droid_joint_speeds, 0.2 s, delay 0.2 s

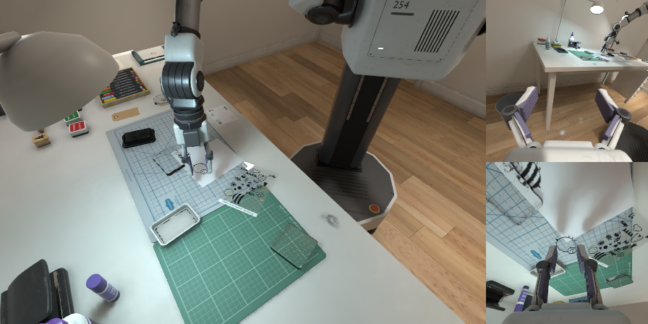R joints 137 45 95 -42 -33 -20, 548 -500 62, 17 7 -98, -35 93 1, 35. L joints 100 36 62 71 -92 44, 636 367 90, 34 -94 -7, -93 -34 14, 96. Torso joints 554. Camera 934 -298 532, -66 -15 -73, -21 98 -1

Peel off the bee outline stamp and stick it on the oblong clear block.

[0.06, 0.37, -0.28, -0.14, -0.24, -0.31, 0.70, -0.01, 0.00, -0.01, 0.00, 0.00, 0.01, 0.00, 0.000]
